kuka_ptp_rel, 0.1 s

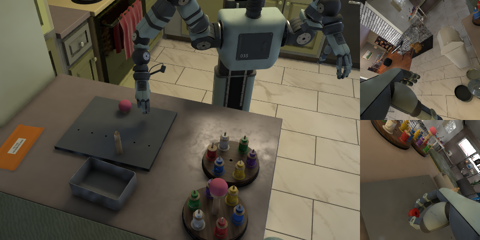R joints 152 17 -70 127 -53 -2 -49, 335 -466 60, 0 0 -100, 100 -5 0, 15, tips 13 25 104, 20 53 106, 5 53 105, -9 34 52. L joints 169 22 49 111 67 -28 2, 446 167 281, 0 0 -100, -96 -29 0, 81, tips 13 10 103, 18 -89 104, 3 -89 105, -11 -90 102. Torso joints 717. Base. Camera 1383 -436 910, -75 7 -66, 9 100 0

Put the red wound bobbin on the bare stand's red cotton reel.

R: PTP_REL {A1 -0.39, A2 -3.66, A3 3.01, A4 -0.05, A5 1.05, A6 0.57, A7 4.58}
R: GRIP(0.4)
R: SET_ring({ring_x 0.0, ring_y 0.0, ring_z -1.0})
L: PTP_REL {A1 0.06, A2 -0.04, A3 0.07, A4 0.05, A5 0.03, A6 -0.04, A7 0.07}
